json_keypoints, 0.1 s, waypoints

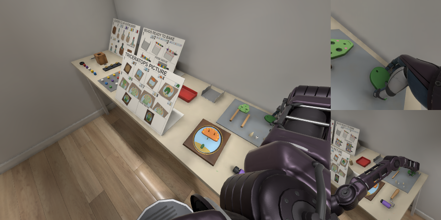R 232 -752 18, 16 7 -98, 45 -89 1, 40, tips 13 2 104, 13 73 106, 5 36 63, -9 33 55, -18 33 50. Base. Camera 120 -39 552, 60 -30 -74, -45 -89 0
{"arm": {"points": [212.4, -759.9, 136.3, 218.1, -724.8, 17.8, 245.4, -778.5, 18.5], "thumb": [13.0, 1.9, 104.5], "index": [12.6, 73.1, 105.7], "middle": [5.2, 36.5, 62.9], "ring": [-8.7, 33.5, 55.2], "little": [-17.9, 32.8, 50.4]}, "base": [0.0, 0.0, 0.000]}

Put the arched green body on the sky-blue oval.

{"arm": {"points": [212.5, -760.2, 135.5, 218.8, -726.3, 17.0, 245.0, -777.9, 17.8], "thumb": [12.1, 1.5, 104.5], "index": [12.6, 70.6, 105.7], "middle": [5.2, 36.7, 62.6], "ring": [-7.9, 33.5, 55.1], "little": [-17.6, 32.7, 50.6]}, "base": [-0.3, -0.4, -0.001]}
